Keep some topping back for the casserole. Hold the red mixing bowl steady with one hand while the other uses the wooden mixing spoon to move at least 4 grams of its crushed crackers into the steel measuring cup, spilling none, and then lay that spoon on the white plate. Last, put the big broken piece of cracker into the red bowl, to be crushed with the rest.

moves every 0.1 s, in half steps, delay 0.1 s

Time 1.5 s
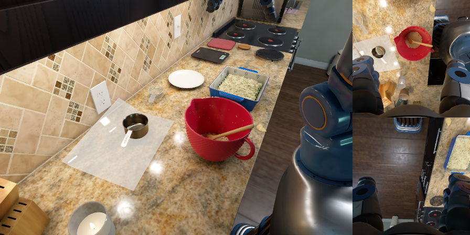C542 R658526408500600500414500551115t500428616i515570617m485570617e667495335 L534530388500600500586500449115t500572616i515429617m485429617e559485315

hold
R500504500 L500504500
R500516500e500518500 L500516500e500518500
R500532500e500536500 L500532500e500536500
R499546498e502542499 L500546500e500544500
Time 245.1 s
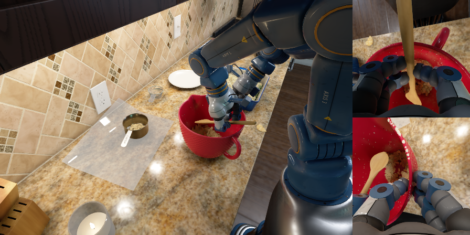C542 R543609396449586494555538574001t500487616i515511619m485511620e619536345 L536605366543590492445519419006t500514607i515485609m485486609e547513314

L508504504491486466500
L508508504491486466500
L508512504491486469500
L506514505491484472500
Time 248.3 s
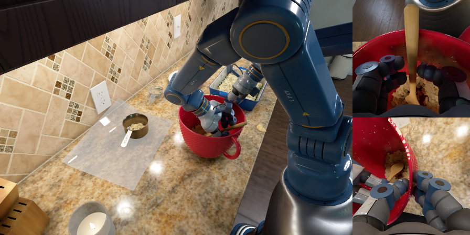C542 R543609396449586494555538574001t500487616i515511620m485511620e619536345 L537615369573568493468526409017t500520608i515481610m485482609e528521330

L502500499480522503500
L503500500480524503500
L503500500480526503500
L502500499480524503500
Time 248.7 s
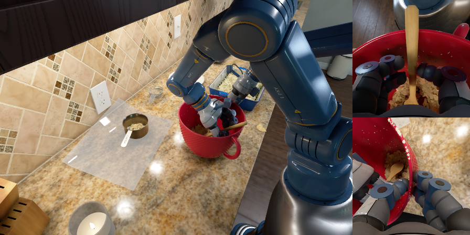C542 R543609396449586494555538574001t500487616i515511620m485511620e619536345 L537615369569566472453512413017t500520608i515481610m485481609e526523336

L502500499481522502500
L502500499486516501500
L502500499491510502500
L502500499496504501500
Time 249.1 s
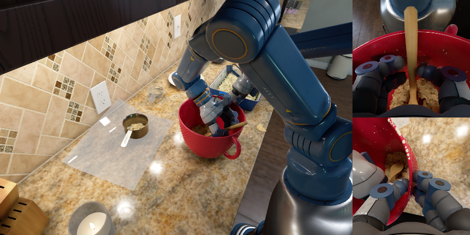C542 R543609396449586494555538574001t500487616i515511620m485511620e619536345 L538616369563563454440501420017t500520608i515481610m485481609e522527341

hold
Ri500496498m499497499
hold
hold
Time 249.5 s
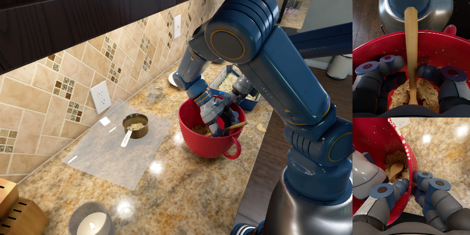C542 R543609396449586494555538574001t500487616i515511620m485511620e619536345 L538616369562562453440500420017t500520608i515481610m485481609e522527342

hold
hold
hold
L498502501500504503500
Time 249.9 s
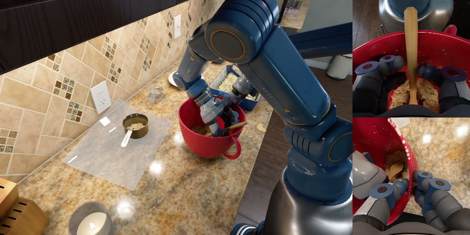C542 R543609396449586494555538574001t500487616i515511620m485511620e619536345 L538616369562562453440500420017t500520608i515481610m485481609e522527342

L495502504498510504500
L492502503496512508500
L492504503496512508500
L497504502498510507500
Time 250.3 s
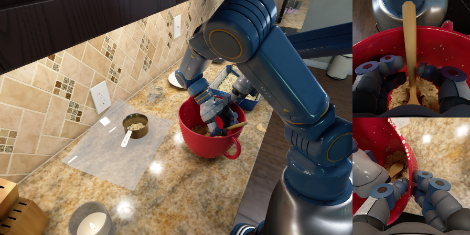C542 R543609396449586494555538574001t500487617i515511620m485511620e619536345 L537616369556564447434496425017t500520608i515481610m485481609e522528344

L496504501498508507500
L497502500498506504500
L500500500
hold
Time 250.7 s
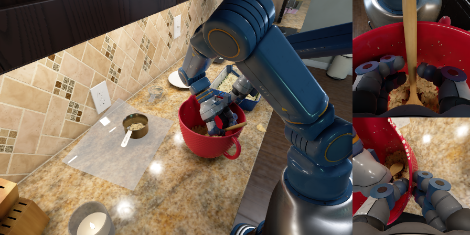C542 R543609396449586494555538574001t500487617i515511620m485511620e619536345 L536617369551565444431492429017t500520608i515481610m485481609e522528346

hold
hold
hold
hold
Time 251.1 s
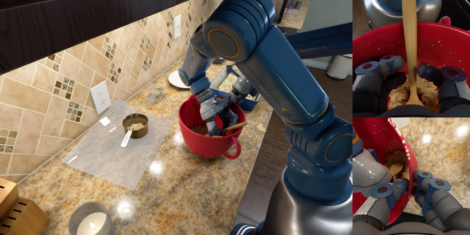C542 R543609396449586494555538574001t500487617i515511620m485511620e619536345 L536617369551565444431492428017t500520608i515481610m485481609e522528346

hold
hold
hold
hold
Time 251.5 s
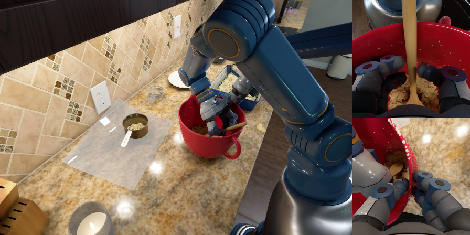C542 R543609396449586494555538574001t500487617i515511620m485511620e619536345 L536617369551565444431492428017t500520608i515481610m485481609e522528346

hold
hold
hold
hold
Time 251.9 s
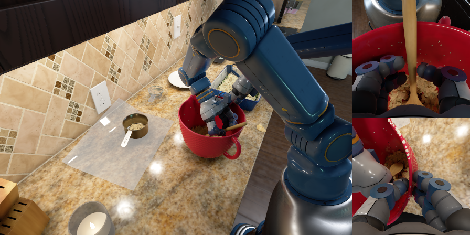C542 R543609396449586494555538574001t500487617i515511620m485511620e619536345 L536617369551565444431492428017t500520608i515481610m485481609e522528346

hold
hold
hold
hold
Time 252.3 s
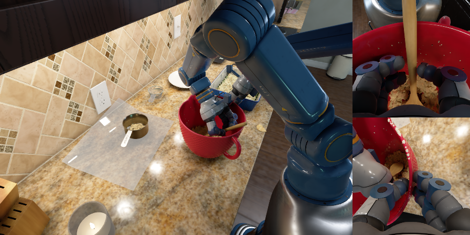C542 R543609396449586494555538574001t500487617i515511619m485511620e619536345 L536617369551565444431492428017t500520608i515481610m485481609e522528346

hold
hold
hold
hold
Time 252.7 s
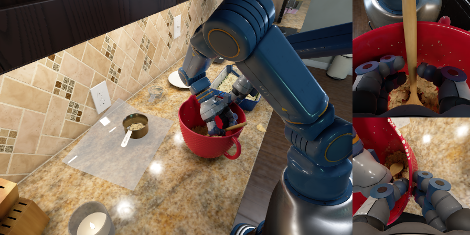C542 R543609396449586494555538574001t500487617i515511620m485511620e619536345 L536617369551565444431492428017t500520608i515481610m485481609e522528346

hold
hold
hold
hold
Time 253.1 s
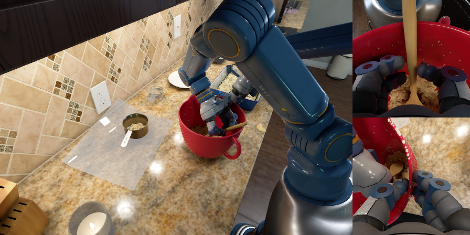C542 R543609396449586494555538574001t500487617i515511619m485511620e619536345 L536617369551565444431492428017t500520608i515481610m485481609e522528346

hold
hold
hold
hold
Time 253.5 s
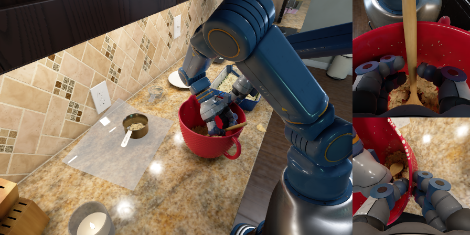C542 R543609396449586494555538574001t500487617i515511619m485511620e619536345 L536617369551565444431492428017t500520608i515481610m485481609e522528346

hold
L499498498t500496500i500505500m500504501
L497498500t500497499i500502499m500501500
Lt500498500i500502500m500502500
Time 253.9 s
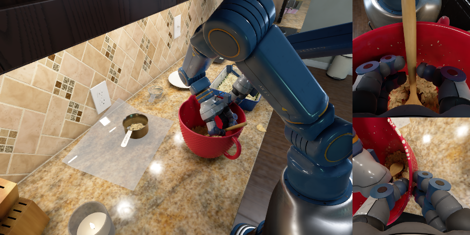C542 R543609396449586494555538574001t500487617i515511619m485511620e619536345 L536617369551565444431492428014t500519608i515482610m485482610e522528346

Lt500498499i500502499
Lt500497498i500503499m500503499
Lt500495496i500505497m500505497
hold
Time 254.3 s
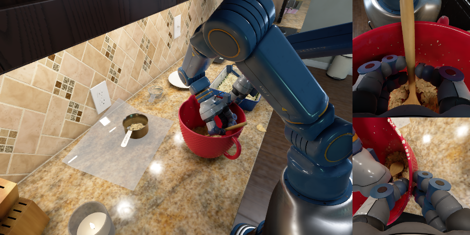C542 R543609396449586494555538574001t500487617i515511620m485511620e619536345 L536617369551565444431492428010t500517607i515484609m485484609e522528346

Rt500506496i501497499m500497499 Lt500496498m500503498
Lt500497499i500503498
hold
hold
